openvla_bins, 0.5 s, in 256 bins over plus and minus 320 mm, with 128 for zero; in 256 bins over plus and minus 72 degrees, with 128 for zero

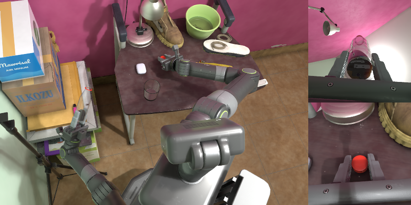R 48 -239 1479, -47 -36 81, 85 -43 31, 30. L -308 41 1168, 35 -87 -35, -41 20 -89, 44. Camera 1980, 10 -44 -89

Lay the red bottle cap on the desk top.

127 130 132 128 128 128 111 130 112 123 129 125 132 92
